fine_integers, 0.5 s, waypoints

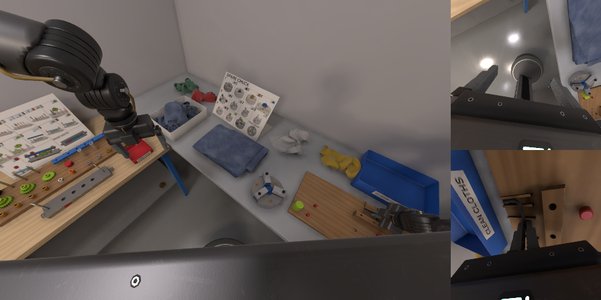R 262 -703 33, 38 -21 -90, -71 56 -44, 5. L 431 238 369, 0 0 -100, 22 -97 0, 110. Base. Camera 124 -4 761, 60 -3 -80, -6 -100 0
26187,-70341,3322,-12571,25396,-5403,540,43073,23802,36911,31187,3519,-29,11000,0,0,0

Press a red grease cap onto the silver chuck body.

25682,-70068,4468,-12580,25404,-5411,2040,43097,23808,36903,31188,3519,-31,11000,0,-9,-2
